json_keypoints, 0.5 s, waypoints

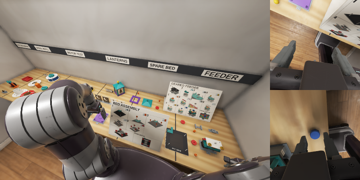R 246 -512 842, 0 0 -100, -100 -1 0, 42. L 235 348 1072, 1 1 -100, 21 -98 -1, 94. Base. Camera 19 24 1586, 69 22 -69, 30 -95 0
{"right": {"points": [245.4, -511.7, 961.5, 276.9, -511.3, 841.6, 214.4, -511.9, 841.4]}, "left": {"points": [234.1, 346.8, 1192.1, 247.2, 292.1, 1071.7, 222.9, 403.4, 1072.4]}, "base": [0.0, 0.0, 0.000]}

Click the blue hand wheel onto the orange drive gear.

{"right": {"points": [247.1, -510.7, 934.4, 277.5, -510.6, 814.2, 215.0, -511.1, 814.6]}, "left": {"points": [234.3, 346.4, 1192.1, 247.5, 291.7, 1071.8, 223.2, 403.1, 1072.5]}, "base": [0.1, -0.1, 0.000]}
